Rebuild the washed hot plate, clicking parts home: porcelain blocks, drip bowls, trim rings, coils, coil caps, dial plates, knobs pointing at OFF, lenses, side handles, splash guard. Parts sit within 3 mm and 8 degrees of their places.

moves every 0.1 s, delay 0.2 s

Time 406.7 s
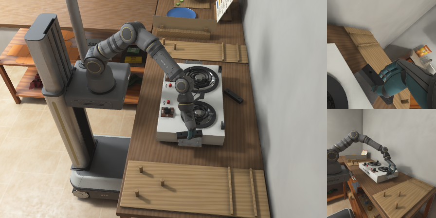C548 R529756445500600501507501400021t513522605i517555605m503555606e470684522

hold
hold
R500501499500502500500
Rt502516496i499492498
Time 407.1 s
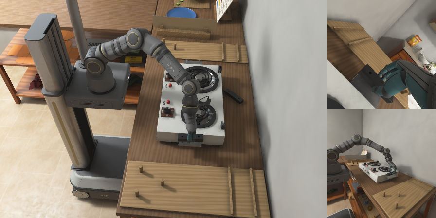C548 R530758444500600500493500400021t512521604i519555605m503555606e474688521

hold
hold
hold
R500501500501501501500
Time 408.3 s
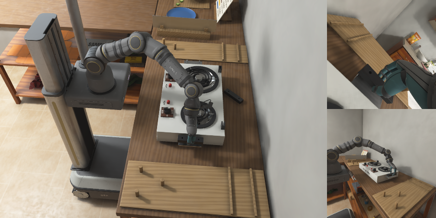C548 R530761444496600501490501401021t513521605i518555605m503555606e476692520

R500506500
R500506500
R500505500t502516495
hold
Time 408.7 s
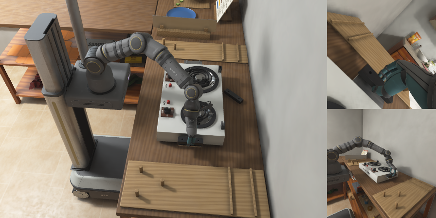C548 R530764444496600501490501401021t513521605i518555605m503555606e476693520

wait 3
Rt503517495i499490497m500492497
Rt504529489i499482494m500488495
Rt506542478i498473487m501483492
R500501500t507543476m501483492
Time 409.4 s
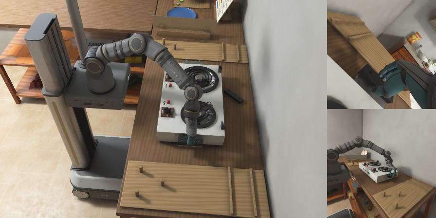C548 R530764444496600501490501401021t513522604i518555605m503555606e476693520

R500504500t507543475i498473486m501482492
R500506500
R500508500
R500511500i499472486
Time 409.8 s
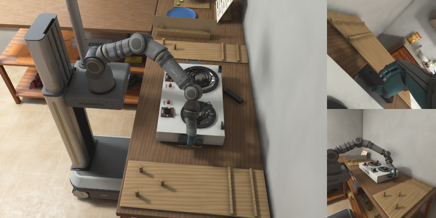C548 R530765444497600501490501401019t513522604i518554605m504555606e476693520

R500513500
R500515500501500501500
R500517500
R500518500t506543475
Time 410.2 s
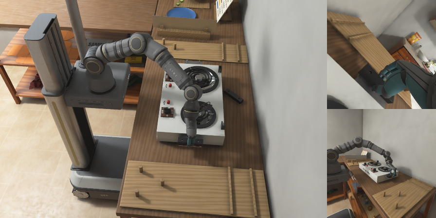C548 R530765444497600501490500400019t513522604i517554605m504554606e476693520

R500521500
R500523500
R502501499501500501500
R501501499
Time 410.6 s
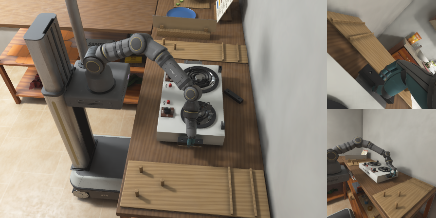C548 R530765444497600500490500400019t513522604i517553605m504554605e477694520

hold
hold
hold
hold
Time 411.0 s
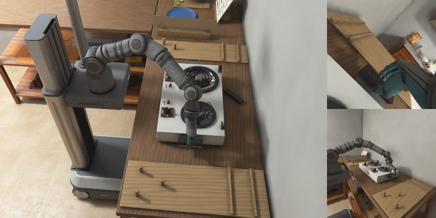C548 R530765443496600501491501400019t513522604i517553605m504554605e476693520

R501500499
hold
hold
hold
R500500500
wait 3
Rt505539480i500477489m500485493
Rt502518495i500490497m500494498
Rt500499500i501500500m500501500
Rt500499500i501501500
Rt500499500i500502500m500502500
